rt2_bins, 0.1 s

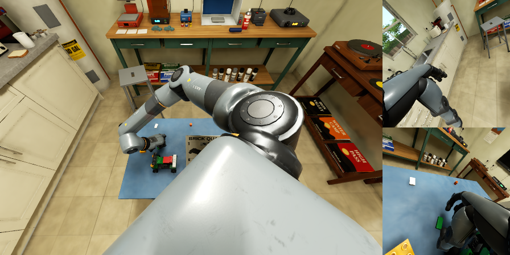R 449 -144 31, 1 0 -100, -13 -99 0, 26, tips 17 17 107, 27 76 109, 6 44 74, -13 40 66. L 433 471 413, 1 0 -100, -100 0 -1, 96, tips 17 13 122, 29 -106 123, 6 -107 125, -18 -107 121. Base. Head -46 58. Camera 98 -50 719, 37 -39 -85, -72 -69 0

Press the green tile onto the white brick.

0 128 128 128 128 128 128 183 128 128 128 128 128 128 128 128 128 128 128 128 128 128 128 128 128 128 0 128 128 128 128 128 128 128 128 128 128 128 128 128 128 128 128 128
